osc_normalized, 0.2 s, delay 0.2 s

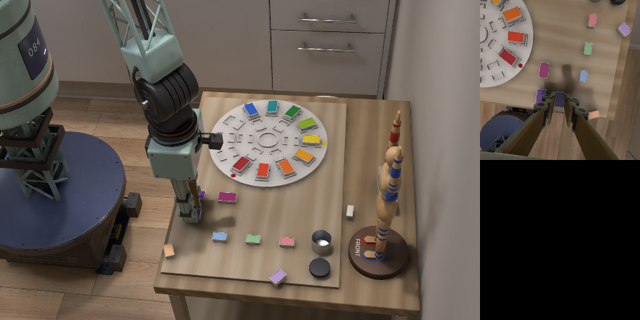R 615 -416 42, 0 0 -100, 0 -100 0, 23. Camera 903 -1215 1129, -14 65 -75, 99 14 -6

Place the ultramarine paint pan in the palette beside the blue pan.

[0.033, 0.176, 0.064, 0.000, 0.004, -0.086, 0.80]
